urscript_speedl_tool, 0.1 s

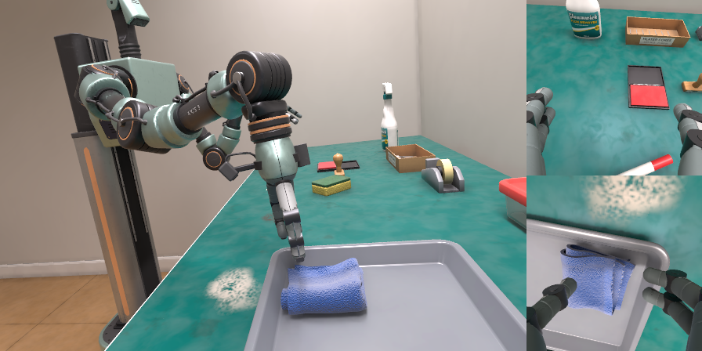R 16 206 467, 8 99 -11, -5 12 99, 71, tips 0 -50 146, 12 37 139, -12 37 139. L 112 100 1326, 73 67 -12, -16 0 -99, 126, tips 0 75 145, 12 -74 147, -12 -74 147. Camera 282, -3 22 97, 99 13 0

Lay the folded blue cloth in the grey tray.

speedl(in_tool([-0.013, -0.032, 0.005, 0.08, -0.10, 0.34]), a=5) # right
rq_move(149) # right
set_thumb([0.000, 0.029, -0.035]) # right
set_index([0.000, -0.031, 0.002]) # right
set_middle([0.000, -0.036, 0.002]) # right
speedl(in_tool([0.000, 0.000, 0.000, 0.00, 0.00, 0.00]), a=5) # left
rq_move(0) # left
set_thumb([0.000, 0.000, 0.000]) # left
set_index([0.000, 0.000, 0.000]) # left
set_middle([0.000, 0.000, 0.000]) # left
